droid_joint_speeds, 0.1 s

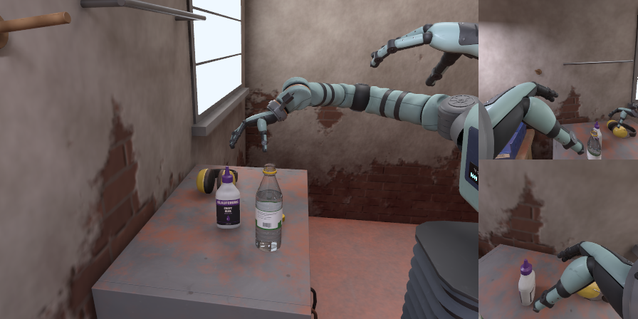R joints 82 64 -60 97 -129 61 -114, 622 -142 1107, 15 57 -81, 98 -22 3, 81, tips 13 -9 104, 18 86 105, 3 88 105. L joints -24 108 89 137 109 -69 122, 337 182 1340, 46 -65 -60, -89 -28 -37, 81, tips 13 10 103, 18 -89 104, 3 -89 105. Torso joints 253. Camera 488 734 1383, 17 -93 -33, -98 -18 -1

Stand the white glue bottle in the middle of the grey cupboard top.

[0.03, -0.44, -0.03, -0.84, 0.74, -0.24, -1.10, 0.00, 0.000, 0.000, 0.000, 0.000, 0.000, 0.000, 0.000, 0.000, 0.000, 0.01, 0.00, 0.01, 0.00, 0.01, -0.01, 0.01, 0.00, 0.000, 0.000, 0.000, 0.000, 0.000, 0.000, 0.000, 0.000, 0.000, 0.000]
